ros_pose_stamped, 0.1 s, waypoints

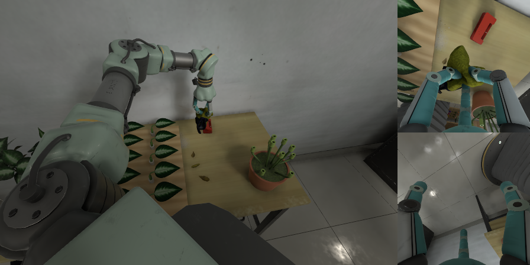R 252 -431 200, 0 0 -100, 17 99 0, 142, tips 0 -82 147, 71 41 147, -71 41 147. L 567 423 197, 0 0 -100, 99 15 0, 9, tips 0 15 144, 6 -7 142, -13 -2 143. Base. Head 40 46. Camera 86 51 698, 53 45 -72, 64 -77 0
right_pose: {position: {x: 0.2521, y: -0.4306, z: 0.2004}, orientation: {x: 0.083, y: 0.997, z: 0.001, w: 0.001}}
right_gripper: {position: 0.1421}
right_thumb: {thumb_x: 0.0000, thumb_y: -0.0818, thumb_z: 0.1467}
right_index: {index_x: 0.0707, index_y: 0.0408, index_z: 0.1467}
right_middle: {middle_x: -0.0707, middle_y: 0.0408, middle_z: 0.1467}
left_pose: {position: {x: 0.5674, y: 0.4234, z: 0.1965}, orientation: {x: -0.652, y: -0.758, z: 0.001, w: 0.002}}
left_gripper: {position: 0.0092}
left_thumb: {thumb_x: 0.0000, thumb_y: 0.0148, thumb_z: 0.1445}
left_index: {index_x: 0.0065, index_y: -0.0068, index_z: 0.1418}
left_middle: {middle_x: -0.0134, middle_y: -0.0022, middle_z: 0.1429}
base: {forward: 0.0000, left: 0.0000, turn_left: 0.000}
head: {pan: 0.698, tilt: 0.806}

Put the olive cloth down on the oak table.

right_pose: {position: {x: 0.2520, y: -0.4309, z: 0.2003}, orientation: {x: 0.079, y: 0.997, z: 0.002, w: 0.001}}
left_pose: {position: {x: 0.5753, y: 0.3516, z: 0.1593}, orientation: {x: -0.412, y: -0.911, z: 0.000, w: 0.000}}
left_gripper: {position: 0.0331}
left_thumb: {thumb_x: 0.0000, thumb_y: -0.0176, thumb_z: 0.1206}
left_index: {index_x: -0.0241, index_y: 0.0138, index_z: 0.1101}
left_middle: {middle_x: 0.0253, middle_y: 0.0144, middle_z: 0.1076}
base: {forward: -0.0001, left: 0.0001, turn_left: 0.000}
